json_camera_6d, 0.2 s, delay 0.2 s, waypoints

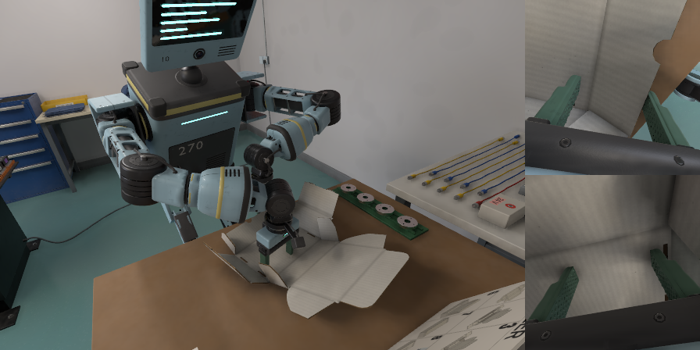R 43 230 763, 2 85 52, -73 37 -58, 84. L 19 133 906, 14 90 42, -67 -22 71, 71. Base. Camera 575, -9 -88 -46
{"right": {"position": [0.043, 0.230, 0.763], "rotation": [0.686, 0.369, -0.627, -0.728, 0.373, -0.576], "gripper": 0.084}, "left": {"position": [0.019, 0.133, 0.906], "rotation": [-0.725, 0.381, -0.574, -0.674, -0.220, 0.705], "gripper": 0.071}, "base": [0.000, 0.000, 0.000]}

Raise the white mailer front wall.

{"right": {"position": [0.043, 0.243, 0.771], "rotation": [0.678, 0.377, -0.631, -0.734, 0.373, -0.567], "gripper": 0.084}, "left": {"position": [0.026, 0.117, 0.886], "rotation": [-0.727, 0.377, -0.574, -0.673, -0.223, 0.705], "gripper": 0.045}, "base": [0.000, -0.001, 0.000]}
